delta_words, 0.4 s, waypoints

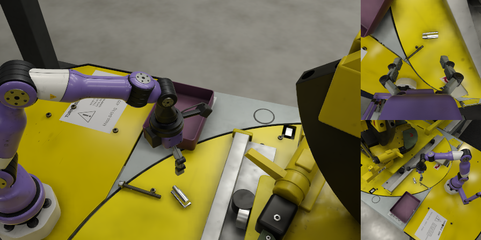R -41 712 511, -2 100 1, 54 1 -84, 82. Camera 850, -1 75 66, 100 2 0

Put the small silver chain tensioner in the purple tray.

R right 25 down 69 near 21 ccw 3 tipright 1
